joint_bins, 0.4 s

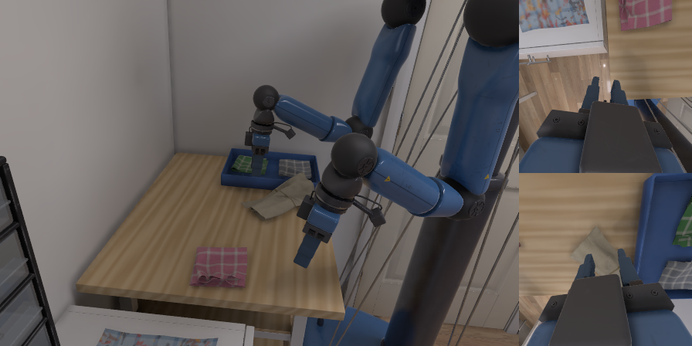R joints -11 4 111 0 -111 8, 457 -142 121, 7 1 -100, 5 -100 -1, 44. L joints 21 -14 134 6 -106 -39, 362 300 151, 26 0 -97, -33 -94 -8, 24. Torso joints 788. Base. Camera 480 828 583, -3 -90 -44, -100 0 6

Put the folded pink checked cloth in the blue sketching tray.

101 148 98 128 137 155 120 128 128 128 128 128 128 66 128 128 128 128
